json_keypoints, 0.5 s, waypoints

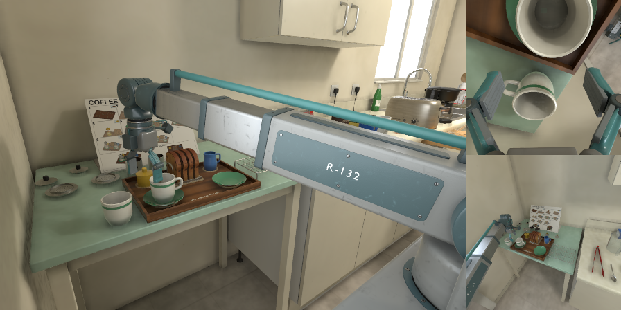R 695 242 105, 1 1 -100, -91 -40 -1, 88. Base. Camera 20 427 398, 77 -55 -33, -58 -82 1
{"arm": {"points": [693.2, 241.6, 225.1, 743.8, 264.1, 105.8, 645.3, 220.5, 104.4]}, "base": [0.0, 0.0, 0.000]}

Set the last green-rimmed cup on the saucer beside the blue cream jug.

{"arm": {"points": [678.1, 324.3, 215.4, 704.2, 372.8, 95.5, 652.7, 275.7, 95.4]}, "base": [0.0, -0.1, 0.000]}
